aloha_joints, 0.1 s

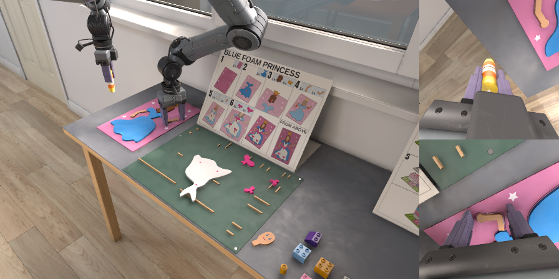R joints 32 31 -88 93 -56 -48 84, 255 -117 728, 0 0 -100, -79 61 0, 61. L joints 62 41 -108 110 -61 -33 85, 302 186 829, 0 1 -100, -94 -34 0, 26. Torso joints 534. Base. Camera -641 -607 1391, 75 28 -60, 36 -93 0
[1.075, 0.713, -1.891, 1.928, -1.071, -0.568, 1.480, 0.28, 0.566, 0.539, -1.540, 1.629, -0.978, -0.846, 1.465, 0.64, 0.534, 0.000, 0.000, 0.000]

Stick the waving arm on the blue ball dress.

[1.075, 0.713, -1.891, 1.928, -1.071, -0.568, 1.480, 0.16, 0.568, 0.542, -1.536, 1.636, -0.988, -0.847, 1.472, 0.64, 0.534, 0.000, 0.000, 0.000]
